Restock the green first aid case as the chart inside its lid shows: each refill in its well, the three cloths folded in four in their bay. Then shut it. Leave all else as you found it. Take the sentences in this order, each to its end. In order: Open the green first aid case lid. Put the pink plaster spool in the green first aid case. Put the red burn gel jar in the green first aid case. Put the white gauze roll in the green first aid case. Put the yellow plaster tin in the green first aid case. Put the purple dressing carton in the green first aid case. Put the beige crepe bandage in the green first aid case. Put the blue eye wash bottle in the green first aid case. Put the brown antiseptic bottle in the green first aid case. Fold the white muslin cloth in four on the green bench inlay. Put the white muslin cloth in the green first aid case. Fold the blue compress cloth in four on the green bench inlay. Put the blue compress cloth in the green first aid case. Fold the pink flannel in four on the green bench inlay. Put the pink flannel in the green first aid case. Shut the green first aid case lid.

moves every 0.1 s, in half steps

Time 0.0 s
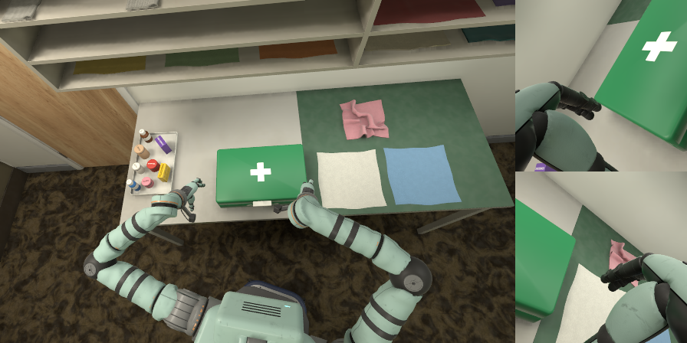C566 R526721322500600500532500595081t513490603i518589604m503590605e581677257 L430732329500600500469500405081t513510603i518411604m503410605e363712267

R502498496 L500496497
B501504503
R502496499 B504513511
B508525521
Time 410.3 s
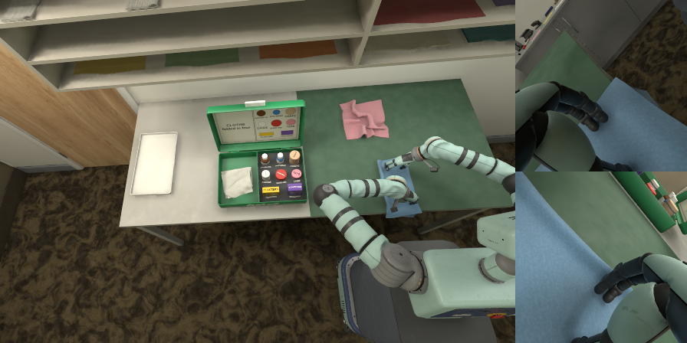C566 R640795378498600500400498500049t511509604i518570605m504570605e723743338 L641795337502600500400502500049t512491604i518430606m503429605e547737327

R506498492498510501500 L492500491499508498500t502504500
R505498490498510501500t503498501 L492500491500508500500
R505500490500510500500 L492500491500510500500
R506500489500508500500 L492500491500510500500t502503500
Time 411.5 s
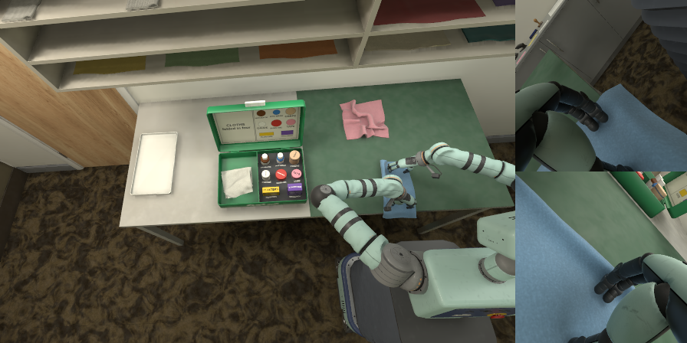C566 R643795375498600501401498515051t514507604i518570605m504570605e729742336 L638795334503600500401503515050t513493604i518430606m503429605e545735326

hold
R502494496 L499496498
R502490496t501499501 L499490498t501502501
R502482499t500500501 L500482497
R500476497t498501500 L500476497t499499500
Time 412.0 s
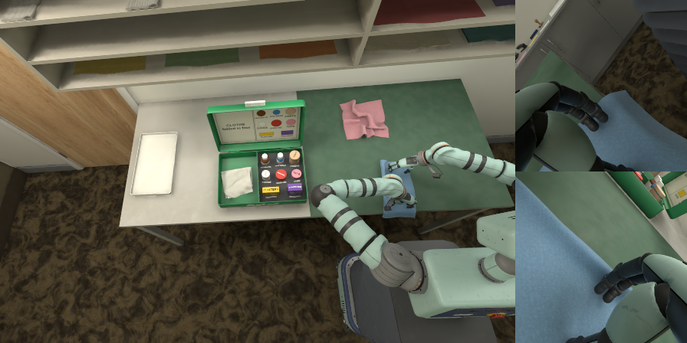C566 R643793375497600501401497515052t515506604i518570605m504570605e730741336 L638793334503600499401503515053t514495605i518430606m503429605e544734326

R500474497t498502500e501480507 L499474498t499498500
R504472499500502500500t498501500i500501500m500501500e504480505 L496472498502498499500t499500500i500501500
R513468497501508504500 L490470501502490496500t499499500i500499500m500499501
R520466496504514507500t500499500i500502500m500502500 L484468506502482493500t499500500i500498500
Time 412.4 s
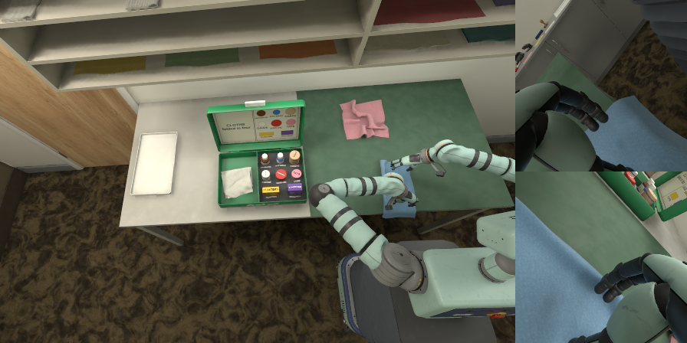C566 R644787375496600501402496518051t513507605i518571605m504571605e733737337 L636787335504600501401504511052t513494605i518430606m503429605e542730325

R529466496505518509500t500499500i500501500 L477466507504476489500
R531466497505522512500i500501500 L474466509505470488500t500501500m500499500
R530470495506524513500t500499500i500501500 L474470512504468486500
R526474493506524513500t500499500m500501500 L476474512504468486500i500499500m500499500
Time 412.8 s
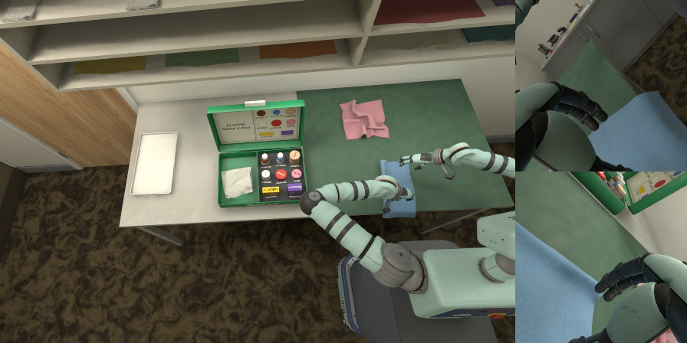C566 R650781374488599507407487533053t513507605i518572605m504572605e743735332 L631781337513599505401514490053t513494605i518428606m503428606e533728317

R519478492506524513500i500501500 L483478514505468488500
R512482492505522512500t500498500i500501500m500502500 L490484513505470488500t500501500i500499500m500499500
R505488493505520512500 L496488511505472488500i500499500
R501492492506520510500i500502500 L499492511505474488500t500502500i500499500m500498500
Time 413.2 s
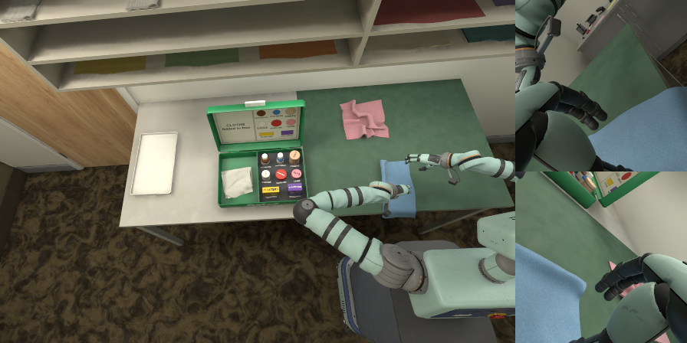C566 R653777373481597514416477548056t513505605i518573605m504574605e749737328 L629777341520597513408523468055t513494605i518427606m503427606e528730311

R502492490505518509500i500501500 L499492511504474489500i500499500
R501492489505518509500t500499500i500501500m500501500 L499492511505474490500i500498500
R501492486506520510500i500501500 L500492513506474489500
R501492486506520510500t500498500m500501500 L500492513505474488500t500501500m500499500
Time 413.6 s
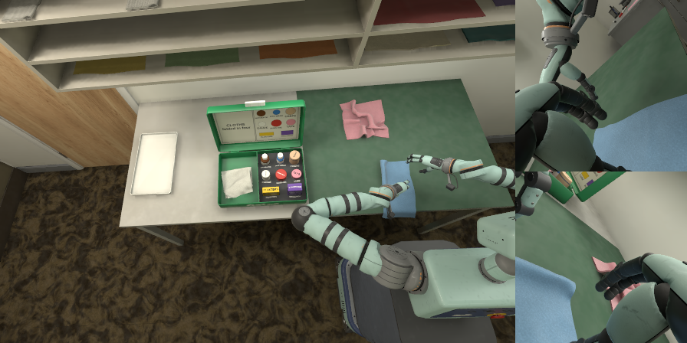C566 R653776372476595521426468559058t513504605i518574605m504575605e751744324 L628776344525595520419532451058t513496605i518425606m503425606e527739306

R500492487505518509500t500499500 L501492510504474489500
R501494486505518509500t500498500i500501500m500501501 L500494513505474490500t500502500i500499500m500499500
R501494483506520510500t500499500 L502494514506474489500
R500494484506520510500t500499500i500502500m500501500 L503494513506474489500i500499500m500499500
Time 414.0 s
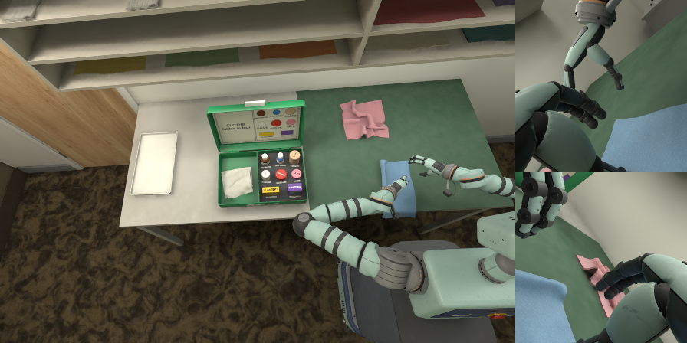C566 R653774369473592528438461568060t513503605i518575605m504576605e750752320 L629774348528591529433540438060t513497605i518424606m503425606e529749303

R500494484506520510500t500499500m500501500 L502494511504474489500
R499496480506520510500 L500494513504474489500t500501500i500499500m500498500
R499496480505518512500t500499500m500501500 L502496514506474489500
R499496480505518509500t500499500i500501500m500501500 L505496515506472489500t500501500i500498500e530550492
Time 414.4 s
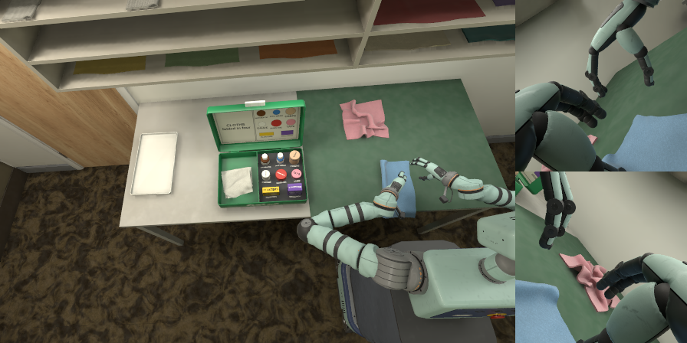C566 R653774366470588536452453574062t513502605i518577605m504577605e748762314 L629774352530588537451548427062t513498605i518423606m503423606e533760300

R500496479505520509500t500499500m500501500 L506496513505474490500e534546494
R500496479506520510500t500498500i500501500m500502500 L506496513505474490500t500501500m500499500e539548490
R499496477506520510500t500499500 L506496513504474489500e543550489
R496498477505518509500t500499500i500501500 L507498515504474489500t500501500e543546489
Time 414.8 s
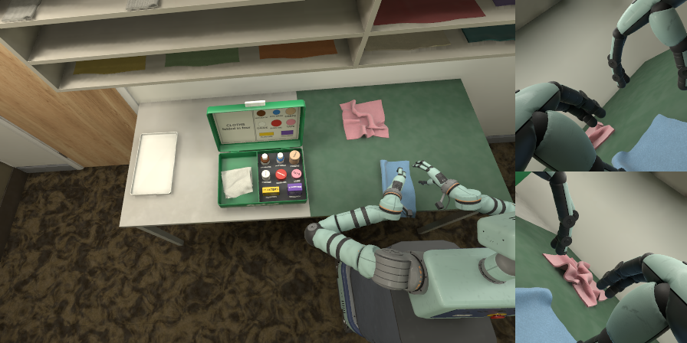C566 R653773361469584544468447579065t513500605i518578605m504578605e743772308 L630773355529584546471553420064t513499605i518422606m503422606e542770298

R497498481504514507500 L505498512503478492500e538536491
R498498486502512506500 L504496507503486495500
L503498503503492497500
R500498497
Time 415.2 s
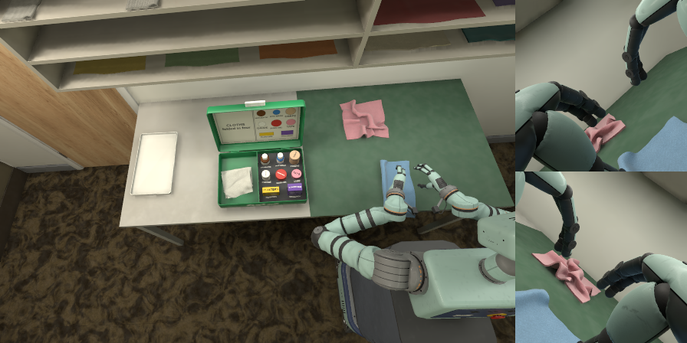C566 R652773359470582548477445580066t513500605i518578605m504579605e739777304 L631773358527582551483556419065t513500605i518422606m503422606e548776296

hold
hold
B499500500
B491501500
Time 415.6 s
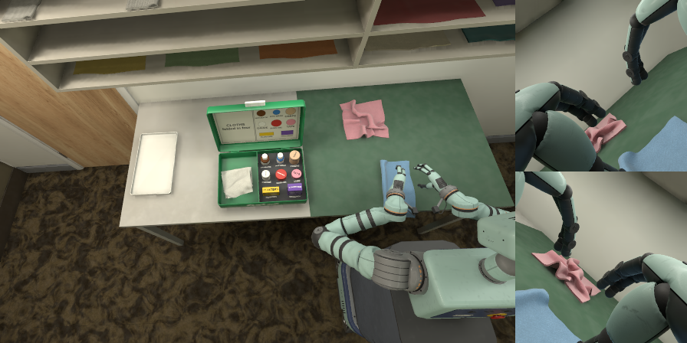C566 R653774359470582548477445580066t513500605i518578605m504579605e739777303 L631773358527582551483556419065t513500605i518422606m503422606e548776296

R500496497 B477504500
B464506500
R497490484503500500500 B454508500
B449509500
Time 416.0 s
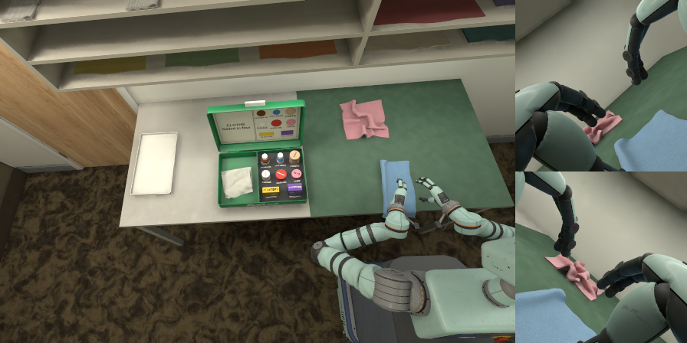C566 R650773340470582549477444580066t513500605i518578605m504579605e737778288 L628773340527582551483556419065t513500605i518422606m503422606e546776281

B451508500
R500500506 B458507500
B470505500
B486502500
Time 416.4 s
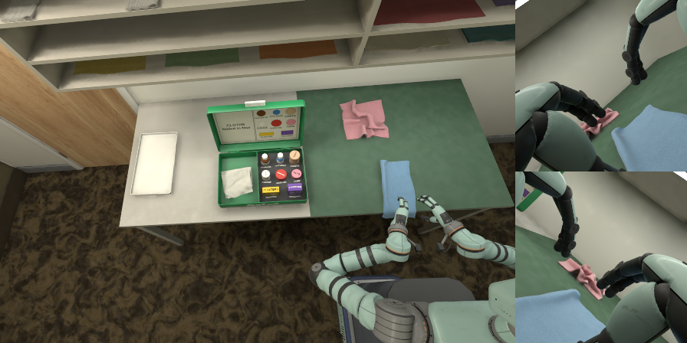C566 R647773324470582549477444580066t513500605i518578605m504579605e734777270 L626773323527582551483556419065t513500605i518422606m503422606e543776263

hold
hold
hold
hold
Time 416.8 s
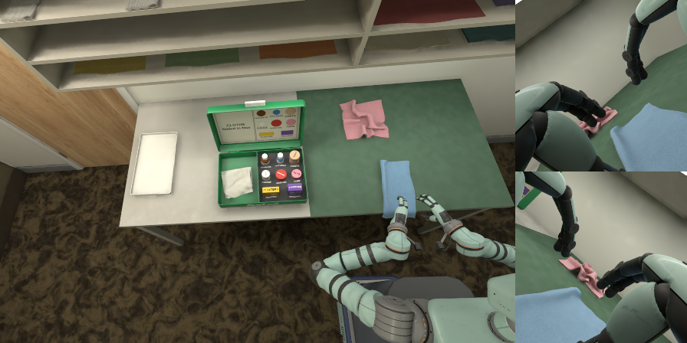C566 R648773325470582548477445580066t513500605i518578605m504579605e734777269 L626774325526582551483556419065t513500605i518422606m503422606e543776262

hold
hold
hold
R500508500501498502500t500498500i500502500m500501500 L501508502500502500500t500502500i500498500m500498500
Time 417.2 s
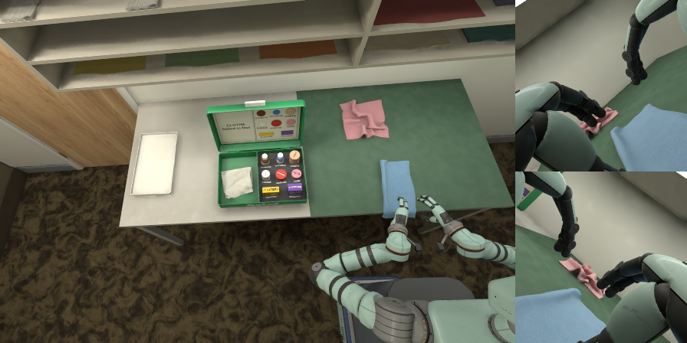C566 R648773325469582549477444580066t513500605i518578605m504579605e734777269 L626773324527582551483556419065t513500605i518422606m503422606e543776262

R499516498t500497500i500503500m500503500 L502516499502502499500t500504500i500496500m500496500
R497526497503496500500t500496500i500504500m500504500 L502526496503504497500
R497534497504494502500 L503534497503506497500t500503500i500497500m500496500
R499536498503496503500t500496500i500504500m500504500 L503536500504504499500t500503500i500497500m500496500
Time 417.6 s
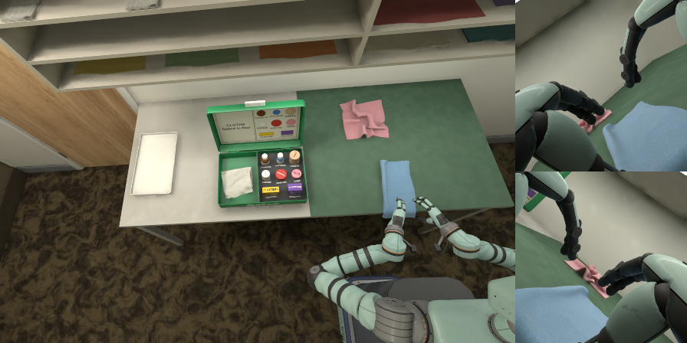C566 R647780325467580549475442578074t513496605i518583605m504582605e737778266 L627780324529580552481558421074t512504605i518417606m503417606e541776259

R500536500503496503500 L503536500503504497500t500504500i500496500m500496500
R500536500t500497500i500503500m500504500e508500491 L502536499e495500491
R500536500e503502492 L502534499t500502499i499498499m500498499e498500494
R499538498t500499500e499506490 L500536500
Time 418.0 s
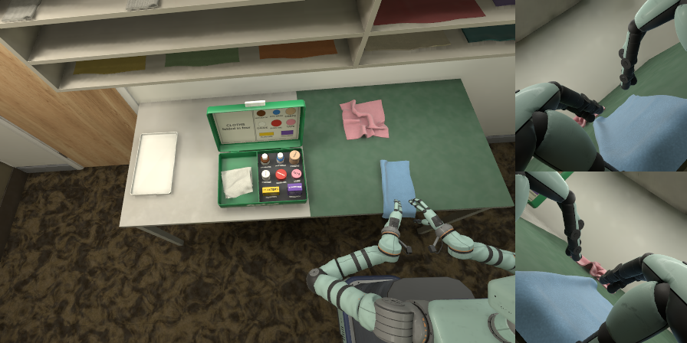C566 R647789325466580550475441577081t512493604i518587605m504586605e738778263 L627789324531580552481559421080t512507604i518415606m503414605e540777256

R499540498t500499500i499501500m500501500e498506489 L500536500t500502500m500498500
R500538500m500501500 L500534500i500497499
R500532500t500499500m500501500 L500530500
R500526500t500499500m500501500 L500524500
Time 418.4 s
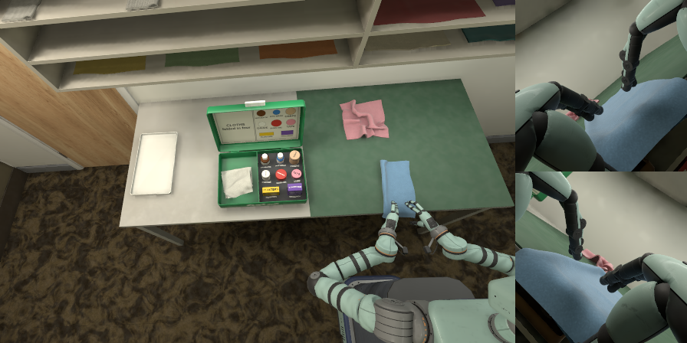C566 R647798325465580550475441577081t512491604i517586605m504587605e738780261 L627797325531580552481559421081t512509604i517415606m503412605e541779253

R500516503 L501514502
R500508506 L501506504
R499500508 L499500508
R500498513 L499498514
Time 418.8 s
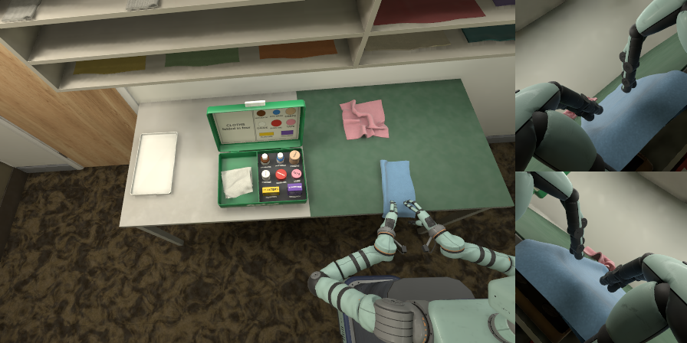C566 R647800327466580550475441577081t512491604i517586605m504588605e737780260 L627799327531580552481559421081t512509604i517415606m503412605e541779254

R500498516 L499500517
R499498520 L500498518
R500498521 L500496521
R500496518e499492520 L497496518
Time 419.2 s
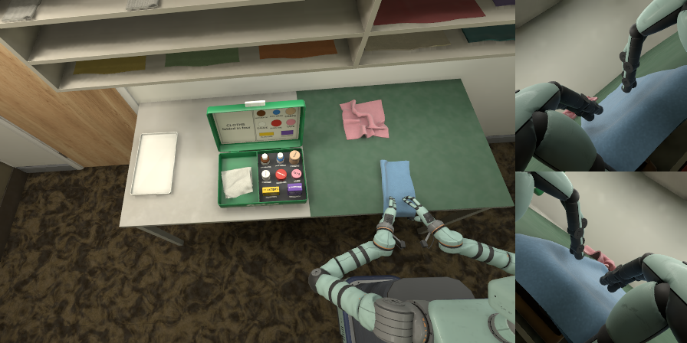C566 R647800332465580549475441577081t512491604i517586605m504588605e736780263 L627799331531580552481559421081t512509604i517415606m503412605e542779256

R500496513 L498496513
R500496506 L500498506
hold
hold
L502496499
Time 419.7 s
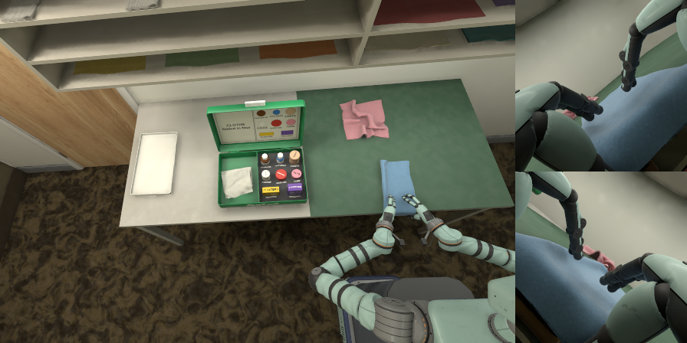C566 R646800333466580550475441577081t512491604i517586605m504588605e736779265 L627799333531580552481559421081t512509604i517415606m503412605e542778257

hold
hold
L499496498
R499498498 Le497494505
L499498498
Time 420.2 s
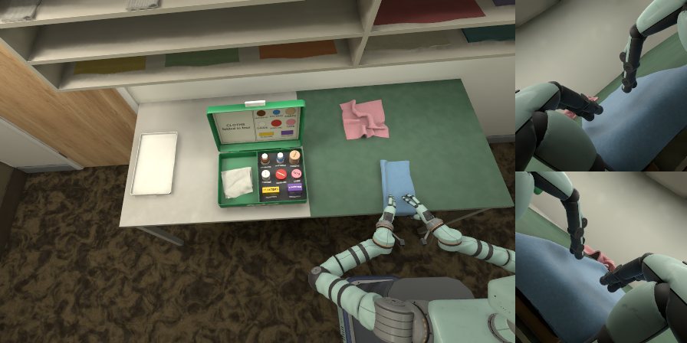C566 R646800333466580550475441577081t512491604i517586605m504588605e736779265 L627799333531580552481559421081t512509604i517415606m503412605e542778258

hold
hold
hold
R502496496504500502500t500501500i501500500m500499500 L499496496504500499500t500499501i500498500m500501500
R502496493508500503500t500504501i500499500m500498500 L499496493509500498500t500496501i501500500m500502500
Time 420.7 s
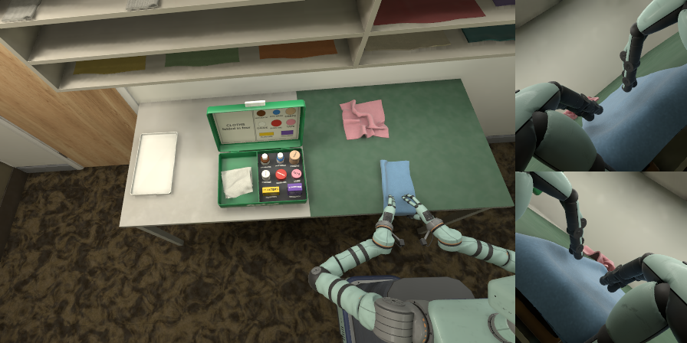C566 R646800333465579551475440576081t512491604i517586605m504588605e736779264 L627799333531579553481560422081t512509604i517415605m503412605e542778257

R502498490511500504500t500505501m500499500 L499496490513500497500t500494502m501500500
R504498489515500505500t500513502i500495501m500497500 L497498487516500497500t500487503i500505502m501503501
R505498488518500506500t500504500i500500499m500496500 L497498487517500496500t500498500i500504500m500504500
R505498488518500506500t500503500i500499499m500496500 L498500489517500496500t500499499i500503500m500506500
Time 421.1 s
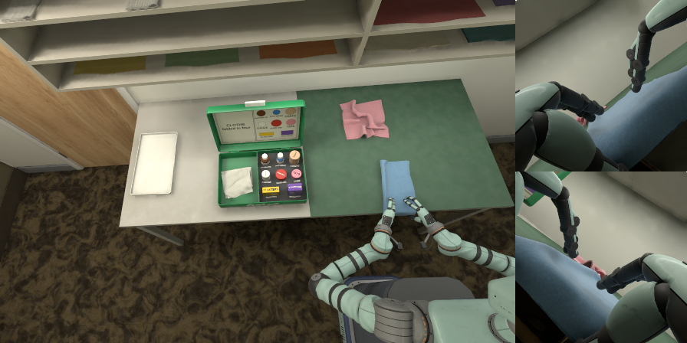C566 R647800331462572559477432569068t513501605i517578607m504585605e736782258 L626799331533572561483568429070t512500606i518418607m504415606e542781251

R504500489518500506500t500500499i500499498m500495500 L498500489517500496500i500504499m500503500
R502500487518500506500t500502499i500497498m500495500 L498500489519500497500t500499499i500504498m500504500
R502500487518502506500t500503500m500495500 L498500489520498496500t500497500i500503498m500504500e509512474
R502502490518502506500t500504500i500501499m500495500 L498502489517500496500t500496500i500499499e509512477
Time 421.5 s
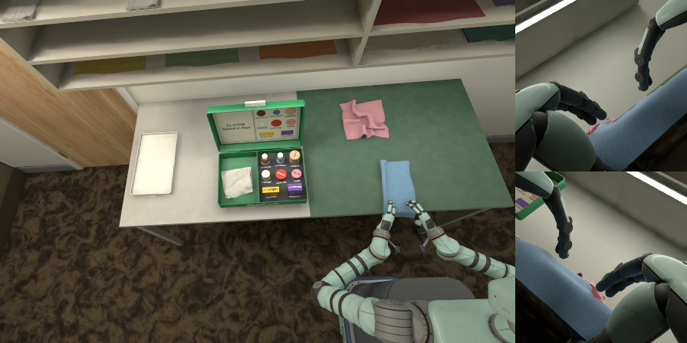C566 R648800329460562568481422559063t513502604i517575606m504579605e735785251 L626799329535561571485578439065t512500605i518425606m504420606e544784244

R502500490515500505500i500498500m500495500 L497500490515500495500t500496500i500502500m500504500e507510478
R502500493512498505500t500505500i500497500m500499500 L498500494513500497500t500496500i500502500m500505500e508508485
Rt501514500i500490500m500497500 L500498494509500498500m500501500
R500498497503500500500t500502500i500499500m500499500 Lt501488500i500508500m500504499
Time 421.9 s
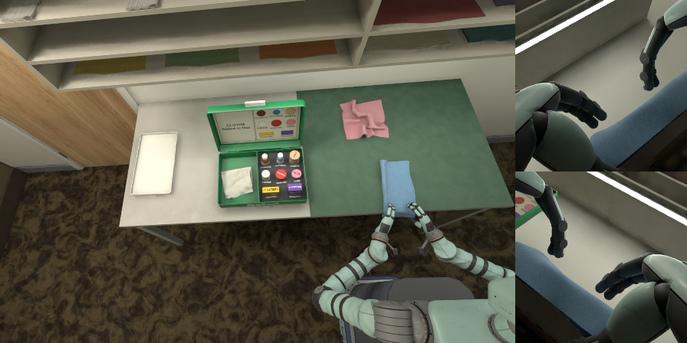C566 R648800328458554573483416552053t513508605i517572605m504575605e734787248 L625799328537554576487584447058t512496605i518426605m504425606e545786240

Rt500497500 Lt500498500i500501500m500501500
Lt501490500i500507500m500505500
Lt500505500i500496500m499500500
Lm500499500
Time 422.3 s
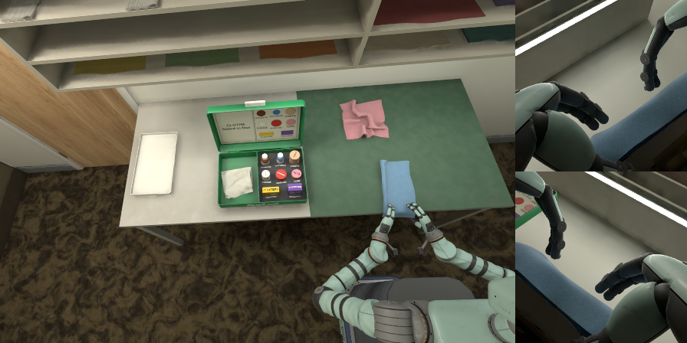C566 R648800328458554573483416552055t513506605i517573606m504574605e734787248 L625799327537554576487584447047t513489605i518431606m503428605e546786240

Lm500498500
hold
hold
hold
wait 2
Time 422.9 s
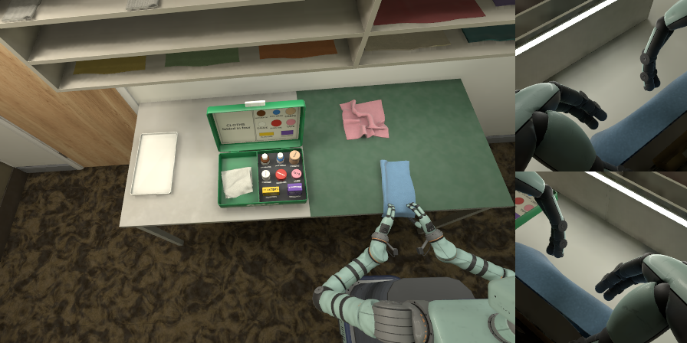C566 R648800328458554573483416552056t513505605i517573606m504574605e734787248 L625799327537554576487584447056t513495605i518426606m503426605e545786240

R500496494m500499500 L500496494m500501500
R501494492t500503500i500498500 L501494492t500497500i500502500
R501492492t500501500i500499500m500498500 L501492492t500488500i500508500m500505500
R501490492t500505500i500497500 L501490492t500497500i500504500m500504500
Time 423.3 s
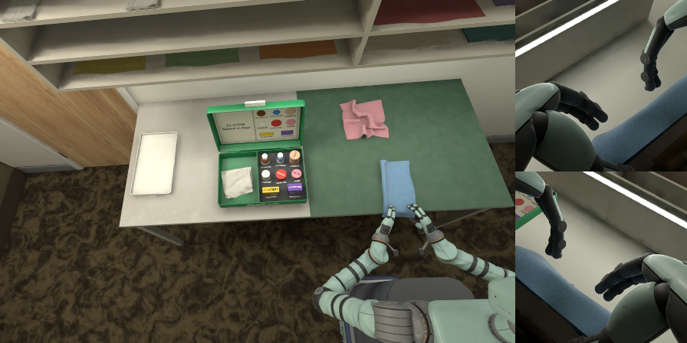C566 R648799327458554573483416552053t513507605i517572606m504573605e735787247 L625798326537554576487584447047t513489605i518431606m503429605e545786240

R502486493t501515498i500491499m500494499 L501488492t500495500i500503500
R502486493t500503500i500496500m500495500 L499488493t501489498i500508499m500507499
R501486492t500502500i500498500m500497500 L499488493t500500499i500501500m500501500
R501484492t500506500i500494500m500495500 L499486493t500493499i500506500m500504500
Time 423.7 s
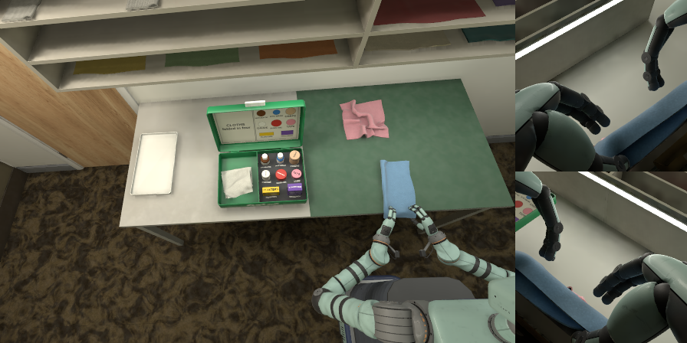C566 R648797326458554573483416552042t513513605i517567605m504568605e735787246 L625796325537554576487584447037t513484604i518435605m503433605e545785239

R502484493t500501500i500498500m500497500 L500486494t499503500i500499500
R500484494t500506499i500495499 L499486496t500499501i500503500
R502484496t500499500i500499500m500498500 L499486498t500500501i500502500
R502486499t500503500i500498500m500499500 L500488500t500493499i500506499m500502499
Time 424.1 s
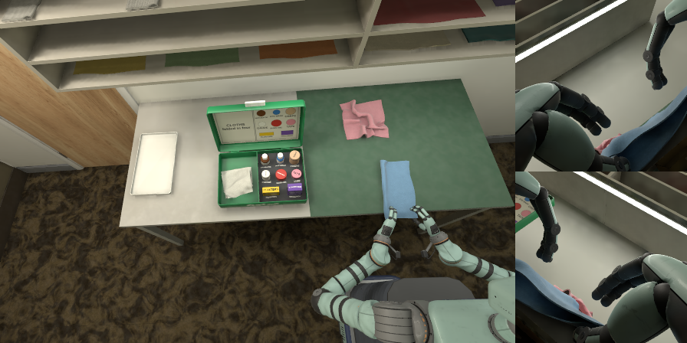C566 R649794325458554573483416552033t513518604i517562605m504564605e736786246 L625794324537554576487584447034t513483605i518438605m503435605e544785238

R500488500t501511498i500493499m500496499 L498490501t500497500i500503500m500505500
R501492502t500501500i501498500m500496500 L498492504t500491498i500506499m500504499
Rt500507498i500495499m500496499 Lt500501500i500500501m500501500
Rt499496501i500502501m500499501 Li500499500m500501500
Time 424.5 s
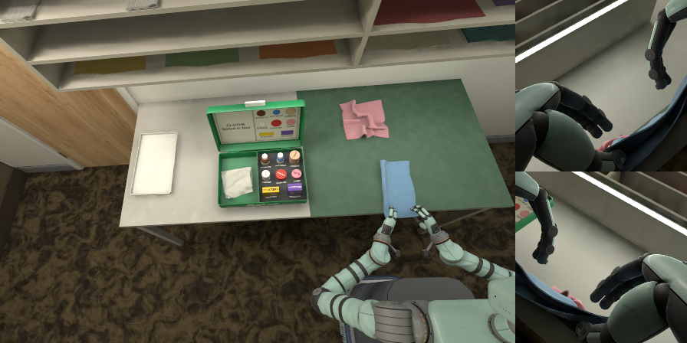C566 R649793325458554573483416552023t513523603i518557604m504560605e736786246 L625793325537554576487584447025t513478604i518442605m504439605e544785239

Rm500499501
Li500499500
hold
Rt500499500
Rt500502500i500498500m500497500 L500496497t500501500i500499500
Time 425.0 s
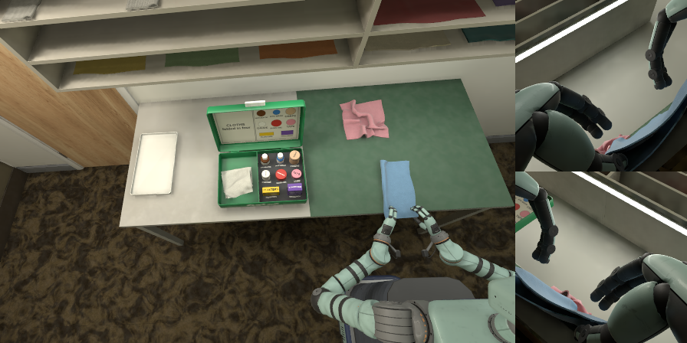C566 R649793325458554573483416552028t513520604i517560605m504560606e736786246 L625793325537554576487584447028t513481604i518440605m504440605e544785239

Rt500505499i500496499m500497499 L499494490
R500498497t500502500i500497500 L501492483t500502500i500498500m500498500
R500500497t500502500i500498500m500498500 L502490477
R502500496t501510498i500494499m500496499 L502492475t500504500i500497500m500497500e494498490
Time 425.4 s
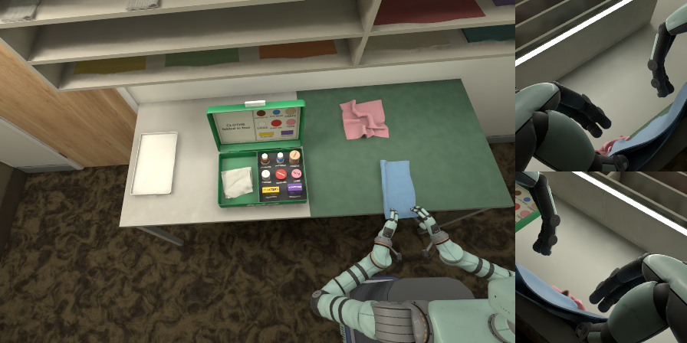C566 R649793325458554573483416552021t513523604i517556605m504557605e736786246 L625792321536554576487584447031t513482604i518438605m504438605e543785237

R502500496t500503500i500496500m500496500 L503496479
R502500499t500502500i500496500m500495500 L502500487t500503500i500497500m500497500
R502500499t499500501i500497500 L502506493t500504500i500497500m500496500
R500500497i500496500m500496500 L500512494m500497500
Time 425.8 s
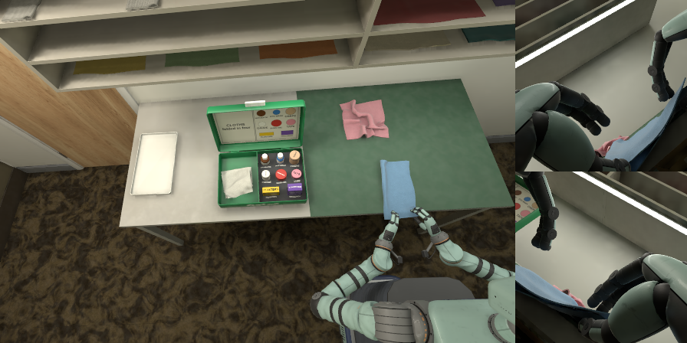C566 R649794325458554573483416552012t513527604i517551605m504551605e737786246 L625793319537554576487584447039t513486604i518435605m503435605e543785235

R502500496t500503500i500496500m500495500 L500516497t500505500i500496500m500496500
R502500496t500504500i500496500 L501516502t500502500i500497500m500498500
Rt500504500i500496500m500495500 L502514506t500505500i500495500m500495500
Rt500504500i500496500m500495500 L503514510t500502500i500498500m500498500
